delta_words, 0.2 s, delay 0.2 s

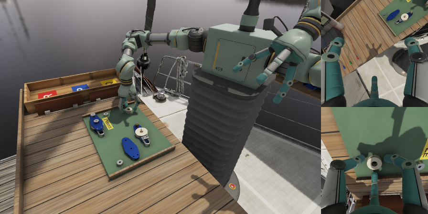R -152 572 805, 0 100 -1, -100 0 5, 53, tips 0 -34 147, 30 17 147, -30 17 147. L 278 209 441, -56 81 -19, -40 -7 91, 142, tips 0 82 147, 71 -41 147, -71 -41 147. Base. Camera 1465, 3 57 82, 100 -5 0

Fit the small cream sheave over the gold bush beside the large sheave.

R down 7 close 17t500510500i492495500m508495500 L right 0 tipaway 0 B500500500
